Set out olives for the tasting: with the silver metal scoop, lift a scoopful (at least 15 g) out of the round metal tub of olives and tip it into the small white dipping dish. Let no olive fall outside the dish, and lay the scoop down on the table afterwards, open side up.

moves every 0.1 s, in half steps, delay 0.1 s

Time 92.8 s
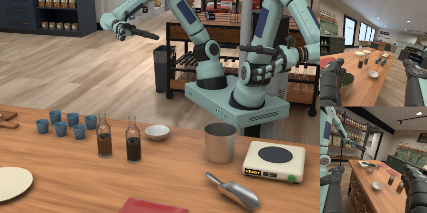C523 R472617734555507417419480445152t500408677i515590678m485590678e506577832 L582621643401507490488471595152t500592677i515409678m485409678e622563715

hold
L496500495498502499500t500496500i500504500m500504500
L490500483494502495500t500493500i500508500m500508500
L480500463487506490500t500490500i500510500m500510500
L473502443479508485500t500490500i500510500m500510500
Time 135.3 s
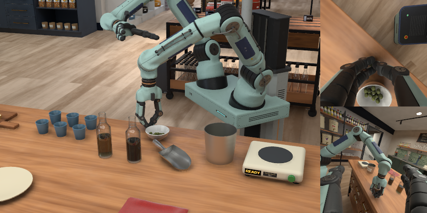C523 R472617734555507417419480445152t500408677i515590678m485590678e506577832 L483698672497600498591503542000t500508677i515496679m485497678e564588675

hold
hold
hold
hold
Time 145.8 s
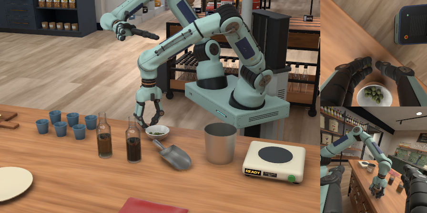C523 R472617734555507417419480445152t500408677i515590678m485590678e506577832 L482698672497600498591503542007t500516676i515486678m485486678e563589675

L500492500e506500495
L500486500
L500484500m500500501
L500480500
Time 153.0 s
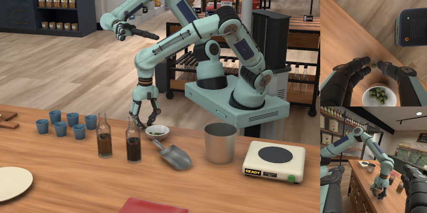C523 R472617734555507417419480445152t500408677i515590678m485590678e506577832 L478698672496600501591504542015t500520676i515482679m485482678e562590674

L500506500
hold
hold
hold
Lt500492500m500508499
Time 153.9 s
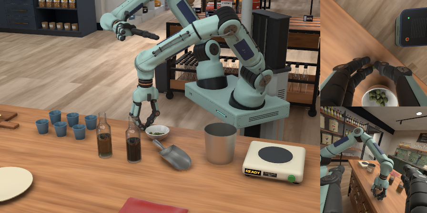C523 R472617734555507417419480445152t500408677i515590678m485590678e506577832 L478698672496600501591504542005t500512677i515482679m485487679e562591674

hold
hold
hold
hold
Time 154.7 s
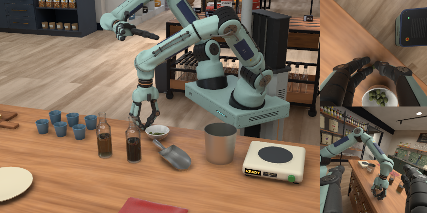C523 R472617734555507417419480445152t500408677i515590678m485590678e506577832 L478698672496600501591504542005t500513677i515482679m485488678e562591674

hold
hold
hold
hold
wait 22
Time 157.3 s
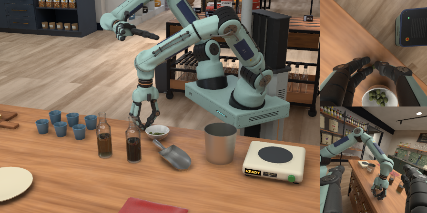C523 R472617734555507417419480445152t500408677i515590678m485590678e506577832 L478698672496600501591504542005t500513677i515482679m485488678e562591674

hold
hold
hold
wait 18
L500496500
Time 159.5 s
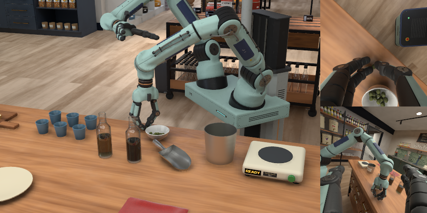C523 R472617734555507417419480445152t500408677i515590678m485590678e506577832 L478698672496600501591504542005t500513677i515482679m485488678e562591674

L500492500
L500488500
L500486500
L500484500
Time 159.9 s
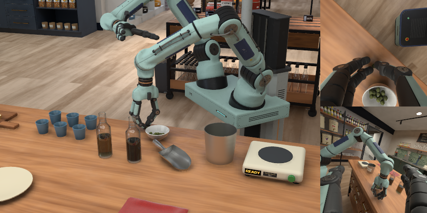C523 R472617734555507417419480445152t500408677i515590678m485590678e506577832 L478696672495600501591504542004t500512677i515482679m485489678e562590674

L500484500
hold
hold
L500500500
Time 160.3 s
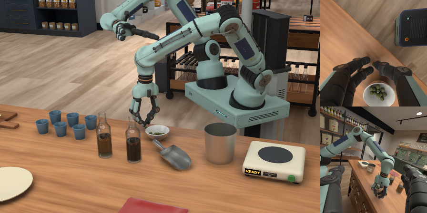C523 R472617734555507417419480445152t500408677i515590678m485590678e506577832 L478694672495600501591504542004t500512677i515482679m485489678e563589674

hold
L500498500t500503500i500504500m500497500
L503488500t500507500i500501500m500493500
L505474496t500510500i500496500m500490500
L512454487496498505500t500511500i500492500m500489500
L521438475494498511500t500511500i500489500m500489500
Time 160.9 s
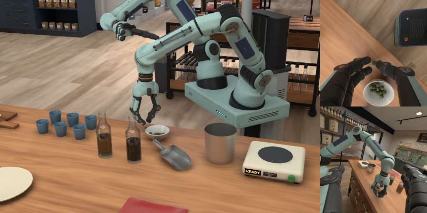C523 R472617734555507417419480445152t500408677i515590678m485590678e506577832 L479690672495600501591504542016t500520677i515481678m485482678e566586675

L532442457491496518500t500511500i500489500m500489500
L540456443489494524500t500511500i500488500m500488500
L544474433489494529500t500511500i500488500m500488500
L547486430487496528500t500510500i500489500m500489500
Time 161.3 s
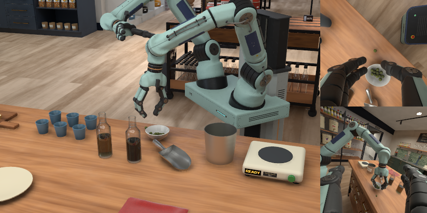C523 R472617734555507417419480445152t500408677i515590678m485590678e506577832 L486679661480598493587521544044t500534677i515468679m485468678e585578678

L546496427488496526500
L545500426488494526500
L546504425487494528500
L545504426487494528500
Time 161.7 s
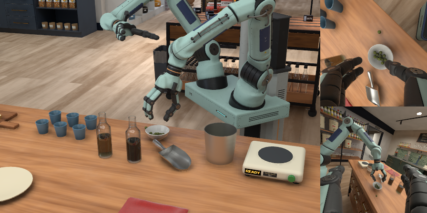C523 R472617734555507417419480445152t500408677i515590678m485590678e506577832 L495678645461590483579542544060t500542677i515459679m485459678e599573681

L538506431489494524500
L530508443492496521500
L521506458492498517500
L513504475494498511500
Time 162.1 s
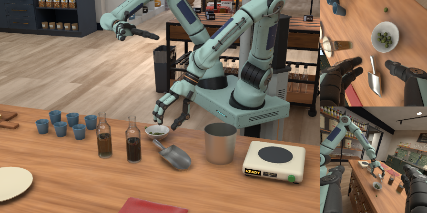C523 R472617734555507417419480445152t500408677i515590678m485590678e506577832 L503679631447581474569559543061t500542677i515459679m485459678e606573681

L507500488
hold
hold
hold
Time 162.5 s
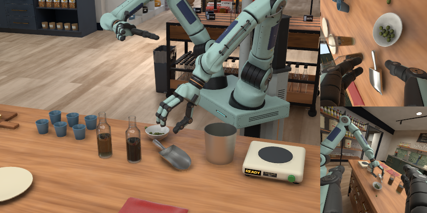C523 R472617734555507417419480445152t500408677i515590678m485590678e506577832 L504680629445579473566562543061t500542677i515459679m485459678e606573681

L491520496t500496500i500504500m500503500
L482540491t500495500i500506500m500505500
L474552488t500495500m500505500
L475550487t500494500i500506500m500505500
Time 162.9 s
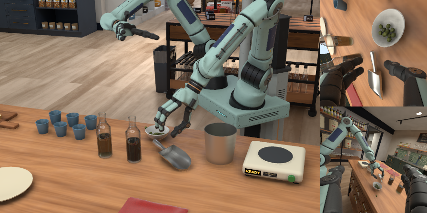C523 R472617734555507417419480445152t500408677i515590678m485590678e506577832 L501687627445579473566561543052t500538677i515464679m485463678e600575677

L478542489t500494500i500506500m500505500
L482534491t500494500i500506500m500505500
L486524492t500494500i500506500m500505500
L490514493t500494500i500506500m500505500
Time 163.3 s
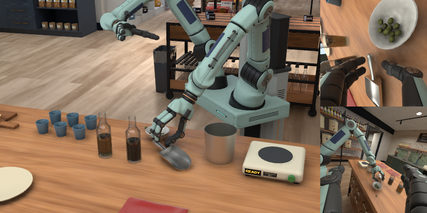C523 R472617734555507417419480445152t500408677i515590678m485590678e506577832 L496695625445579473566561543038t500530677i515471679m485469678e591578675

L492508494t500495500i500506500m500505500
L492506494t500495500i500506499m500505500
L492504494t500495500i500506499m500505500
L494504495t500496500i500502499m500505500
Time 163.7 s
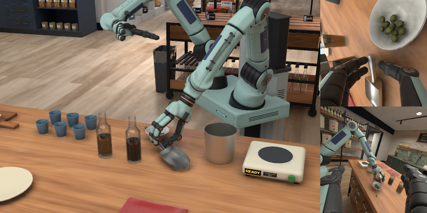C523 R472617734555507417419480445152t500408677i515590678m485590678e506577832 L495696624445579473566561543024t500522676i515477678m485475678e589579674

L495504496t500496500m500505500
L495502496t500496500i500499500m500505500
Lt500501500m500505500
Lm500505500
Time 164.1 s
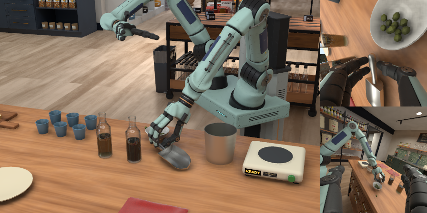C523 R472617734555507417419480445152t500408677i515590678m485590678e506577832 L494696623445579473566561543018t500519676i515477678m485480678e588580673

L500500500t500496499i500503499m500503499
Lt500487495i500509497m500508496
Lt500479491i500514495m500513494
Lt500480491i500515495m500515494
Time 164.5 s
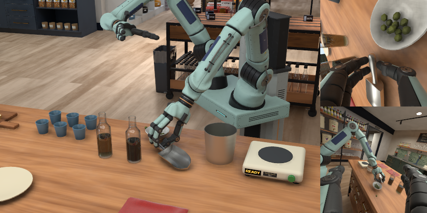C523 R472617734555507417419480445152t500408677i515590678m485590678e506577832 L494697623445579473566562543015t500517675i515478677m485481678e588580673

hold
Li500515495
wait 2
R500502497 L501492506503500500500
R498504496 L503484510506502499500
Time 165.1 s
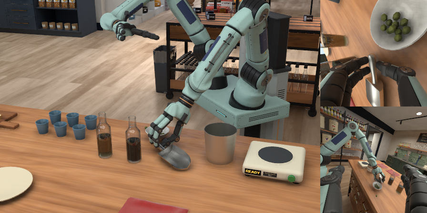C523 R472617734555507417419480445152t500408677i515590678m485590678e506577831 L494696624445579473566561543014t500517675i515478677m485481678e589580673

R498504493502500501500 L504480508507502498500
R497506490 L504474511508502499500
R497508490502500501500 L505470516510504500500
R497508490 L506468519511504498500
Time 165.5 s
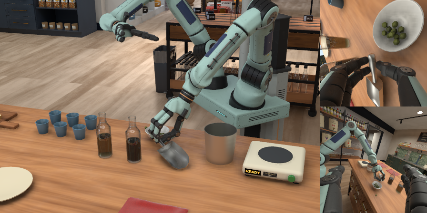C523 R471618732555508417419480445152t500408677i515590678m485590678e505578830 L495691627445581479568558546014t500516675i515478677m485482677e598581669

R496506489502500501500 L506468519512504497500e526498502
R496508489 L504468518512504497500e520496507
R493514482503502502500 L506460522516506499500e524496505
R489520472505502504500 L510446530524508501500
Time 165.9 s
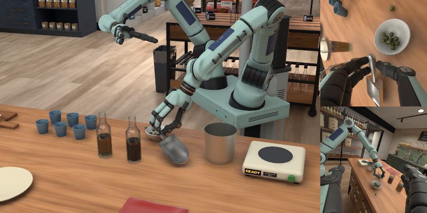C523 R470621729554510417419480445152t500408677i515590678m485590678e503579828 L496683631446583489570552549014t500516675i515478677m485482677e604580670

R486526462506502505500 L511438536530510500500
R482536454508502506500 L510436537533512499500
R480542446508502506500 L510436540534512501500
R478546439509502504500 L511438538536512502500
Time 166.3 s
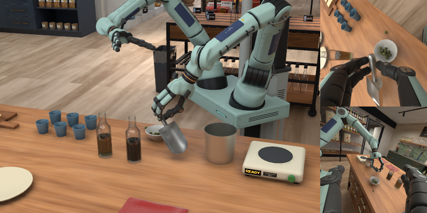C523 R467628719554517417420480444152t500408677i515590678m485590678e499582820 L498670640445583513574540554014t500516675i515478677m485482677e609579671

R476550435511502506500 L511442536538512503500
R475554429511502508500 L509446534538512503500
R475558427511504508500 L509452534538514503500
R476562425511504508500 L509454534536514505500
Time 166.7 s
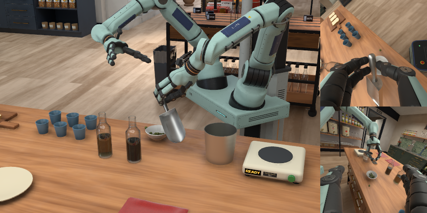C523 R461640704552526419421480442152t500408677i515590678m485590678e494590807 L501657649445574539578528556014t500516675i515478677m485482677e610581668

R476564425513504510500e488538429 L509456532536512505500
R479566425513504510500 L508460533536512505500
R480566423513504510500 L507464535536514505500
R482568424513504510500 L507468535536514505500
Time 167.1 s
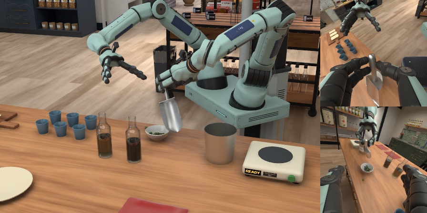C523 R457655687549537421421481441152t500408677i515590678m485590678e491600791 L502648657447558561582517555014t500516675i515478677m485482677e610585663

R484568428511504508500 L507470535536514505500
R488568429511504508500 L507472538534514505500
R490568433511504508500 L505476541534516505500
R494568438510504510500 L503484542535516506500
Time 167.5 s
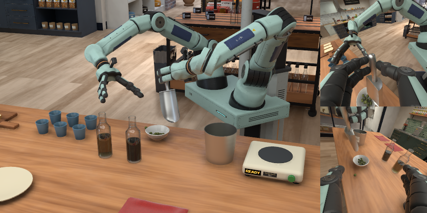C523 R454670672546547425422481440152t500408677i515590678m485590678e489613778 L504641666452538579587507549014t500516675i515478677m485482677e610592656

R497566443508504509500 L501494543535514506500e495548456
R503562450506504505500 L499510544535514506500
R505558456 L490530547532514507500
R506554462502502501500 L470552550527514507500
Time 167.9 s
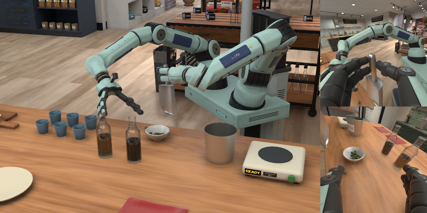C523 R455684661543553427422482440152t500408677i515590678m485590678e489625769 L503642676460514591592500540014t500516675i515478677m485482677e607603646

R507550470 L451560543523512509500t500483492i500516494
R509540477 L437550518520512510500
R509532484e510514487 L435532494517510508500
R507522490 L450516487514506505500
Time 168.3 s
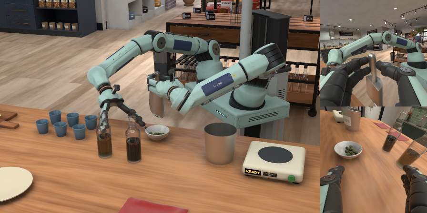C523 R457693655543553427422482441152t500408677i515590678m485590678e490631764 L491652680469497595595501531014t500516675i515479677m485482677e593624636

R506512495 L472506491508504503500
L491500496
hold
L500498500500498500500
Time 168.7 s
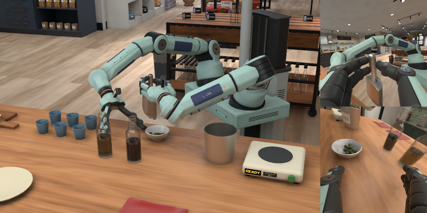C523 R457695655543553427422481441152t500408677i515590678m485590678e490632764 L487653679471493595596501529013t500516675i515479677m485482677e588629635

hold
L500500500
L500502497498500499500
R502500501 L501506496497500498500
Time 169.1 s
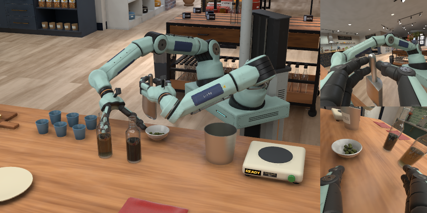C523 R457695655543553427422481441152t500408677i515590678m485590678e490632764 L487653679470494595595501530013t500516675i515479677m485482677e588629635

L500508493494498498500
L499508492492498497500
L498508489492498497500
L496508489494498498500
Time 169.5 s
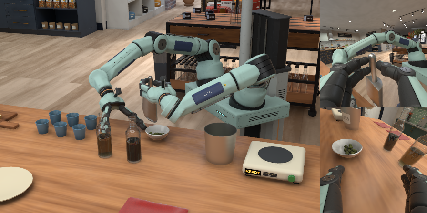C523 R458695655543553427421481441152t500408677i515590678m485590678e490632764 L487655677469499595595500531013t500516675i515479677m485482677e588627635

L494508488494500498500
L493506490493500500500
L493502492492500504500
L500498500488500509500
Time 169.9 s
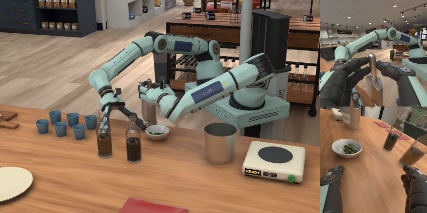C523 R457695655543553427421481441152t500408677i515590678m485590678e490632764 L485657674469504595595502531013t500516675i515479677m485482677e587627636

L508498509484500515500
L517500520479500519500
L523502527476500519500
L524504528475500521500
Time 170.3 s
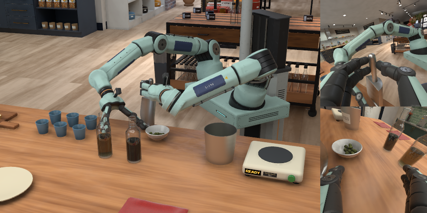C523 R457695655543553427422481441152t500408677i515590678m485590678e490632764 L488657678468514594594519530013t500516675i515479677m485482677e592621637

L523508529475500521500
L524512528475500521500
L524516528473500520500
L523518527475500521500
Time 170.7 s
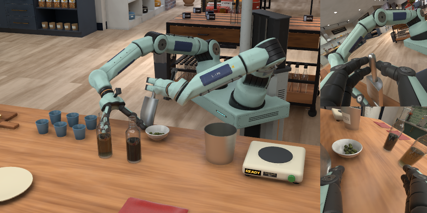C523 R457695655543553427422482441152t500408677i515590678m485590678e490632764 L493660684464527590589539524013t500516675i515479677m485482677e600612641

L523520527475500521500
L524524525475500521500
L522526524475500521500
L521528523475500521500
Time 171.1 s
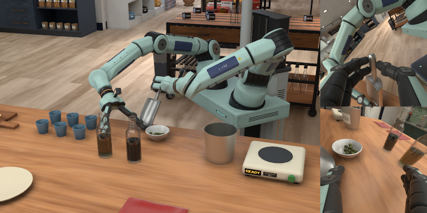C523 R458695655543553427422481441152t500409677i515590678m485590678e490632764 L498665690459537583581556515013t500516675i515479677m485482677e607605645

L521530525473500520500
L523532527473500520500
L524532528475500521500
L524530528475500521500
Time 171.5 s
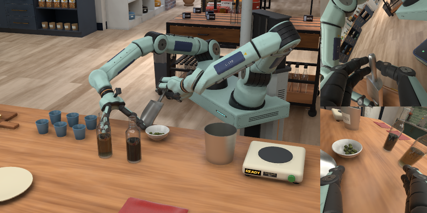C523 R457695655543553427421482441152t500409677i515590678m485590678e490632764 L503673696452546575571570502013t500516675i515479677m485482677e614600649

Rt500498499 L524530528475500521500
L524530528475500521500
L523528527475500521500
L521524525475500521500
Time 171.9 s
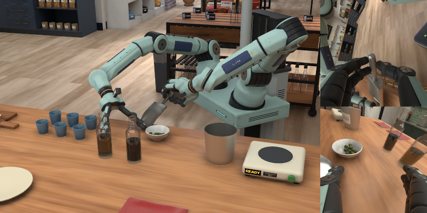C523 R457695655543553427422482441152t500407676i515590678m485590678e490632764 L507680701445551566560579488013t500516675i515479677m485483677e622598652

Rt500501500 L519518521477500518500
L515514516481500516500
L510508513482500514500
L507502510486500512500
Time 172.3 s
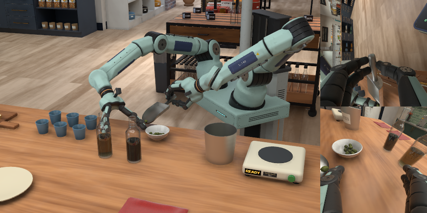C523 R457695655543553427422482441152t500408676i515590678m485590678e490632764 L510683705438554557550583475013t500516675i515479677m485483677e628598653

L507496508488500509500
L504494505492500507500
L502494504494502505500
hold
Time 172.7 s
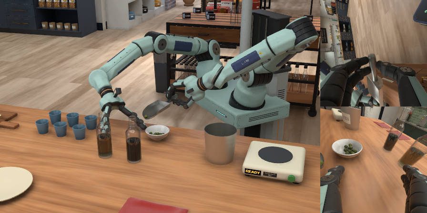C523 R457695655543553427422481441152t500408676i515590678m485590678e490632764 L511682706436554554545584470013t500516675i515479677m485483677e630598654

L500498500499500502500
L500498500
hold
hold
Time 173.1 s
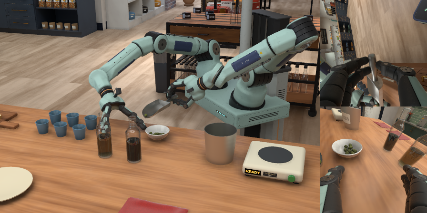C523 R457695655543553427422481441152t500408676i515590678m485590678e490632764 L511682706435554554545584469013t500516675i515479677m485483677e631598654

hold
hold
Lt500483493i500516494
L500498500
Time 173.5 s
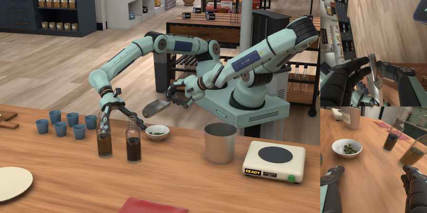C523 R457695655543553427422481441152t500408676i515590678m485590678e490632764 L511682706435554554545584469013t500516675i515479677m485483677e631598654

R499496502 L504490495504498498500
R496492505 L508480489506498495500
R496488509 L513466475513496490500
R495484514 L519452464520494487500
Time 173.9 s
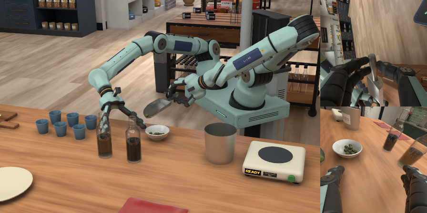C523 R457693656543553427422481441152t500408676i515590678m485590678e490631764 L513678703437554555549583475013t500517676i515479677m485483677e633595658

R494476518 L522444454525494483500
R493472522 L523444445527494480500
R491470526 L520448440528494479500
R491466528 L514454441531494478500
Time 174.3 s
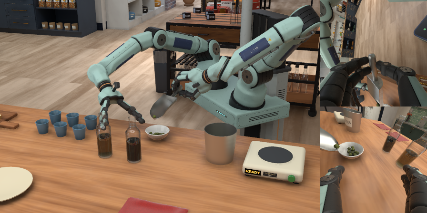C523 R455688660542553427421481441152t500408676i515590678m485590678e490626768 L518666692441551562562579494013t500517676i515479677m485483677e636589665

R493464532 L503458445532494477500
R494462535 L493460455531496475500
R493460540 L485462464529500477500
R496458542 L479464467531500478500
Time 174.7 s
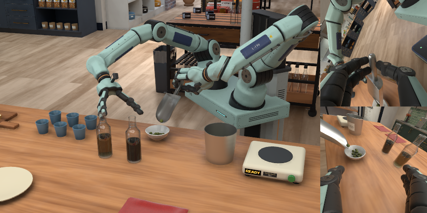C523 R454679668542553426421481441152t500408676i515590678m485590678e490617773 L517657682447545572574566513013t500517676i515479677m485483677e631590661

R498458543 L475466467531500478500
R499458544 L472470467529500477500
R500458547 L471474466529498477500
R500460547e513462527 L470478463528498479500
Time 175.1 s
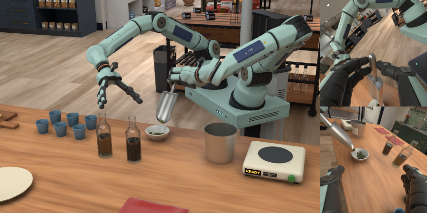C523 R453670678542553426421481441152t500408676i515590678m485590678e491607781 L512650675454536581584547526013t500517676i515479677m485483677e622599651

R503460547 L470480463528498479500
R504462545 L469484462529498477500
R504464545 L467488461529500477500
R503468542 L465490459528500479500
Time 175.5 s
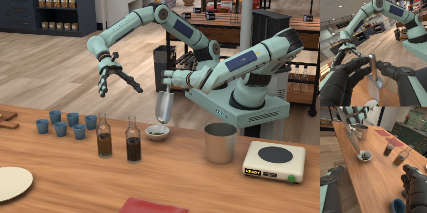C523 R454662688542553426421481441152t500408676i515590678m485590678e494599788 L506646666459525588590525535013t500517676i515479677m485483677e612609642

R504470538 L465494457530498480500
R505470536 L468498456530496480500
R505474534 L471502461526498482500
R505478531 L475504469522498484500
